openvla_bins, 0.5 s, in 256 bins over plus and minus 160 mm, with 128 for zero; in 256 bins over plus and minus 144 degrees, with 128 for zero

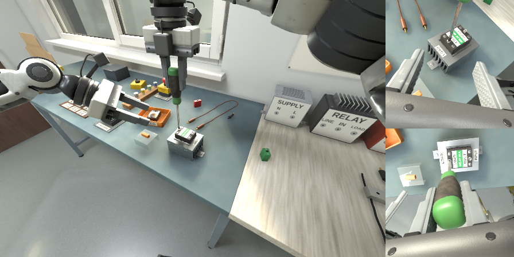R -44 -117 362, 0 74 67, 93 25 -28, 29. L -138 -43 397, 79 30 54, 24 65 -72, 64. Base. Head 6 42. Camera 399, 0 -74 -67

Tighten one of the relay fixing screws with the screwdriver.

128 129 127 128 169 165 44 128 128 128 128 128 128 149 128 128 128 128 128
